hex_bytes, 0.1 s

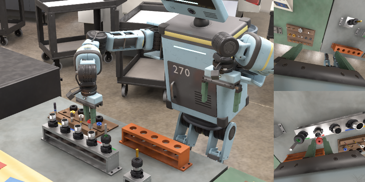R -190 822 1585, 1 100 2, -76 0 65, 24. L 284 620 1319, 0 100 0, -76 0 65, 110. Base. Camera 1021, 0 40 92, 100 0 0

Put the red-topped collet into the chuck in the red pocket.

80B7F980D800800800FF3800800800800800800000800800800
